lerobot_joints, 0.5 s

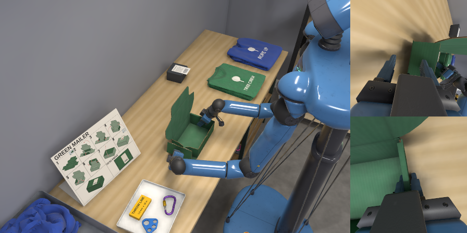R joints -17 5 86 -12 -66 18, 552 -114 806, 47 -6 -88, 2 -100 7, 16. L joints 23 8 83 49 -81 -15, 548 233 859, 43 -62 -65, 1 -72 70, 62. Torso joints 727. Base. Camera 37 1213 2230, 33 -64 -70, -88 -47 1
{"right_j1.pos": -17.1, "right_j2.pos": 5.1, "right_j3.pos": 85.9, "right_j4.pos": -12.1, "right_j5.pos": -65.8, "right_j6.pos": 17.5, "right_grip.pos": 17, "left_j1.pos": 22.8, "left_j2.pos": 7.9, "left_j3.pos": 82.7, "left_j4.pos": 48.6, "left_j5.pos": -81.4, "left_j6.pos": -15.1, "left_grip.pos": 66, "t1.pos": 727.3, "forward.pos": 0.0, "left.pos": 0.0, "turn_left.pos": 0.0}

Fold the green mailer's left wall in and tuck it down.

{"right_j1.pos": -18.4, "right_j2.pos": 5.1, "right_j3.pos": 83.5, "right_j4.pos": -16.1, "right_j5.pos": -63.6, "right_j6.pos": 20.1, "right_grip.pos": 10, "left_j1.pos": 13.1, "left_j2.pos": 3.7, "left_j3.pos": 86.7, "left_j4.pos": 47.5, "left_j5.pos": -71.6, "left_j6.pos": -8.9, "left_grip.pos": 62, "t1.pos": 726.5, "forward.pos": 0.1, "left.pos": 0.0, "turn_left.pos": 0.0}
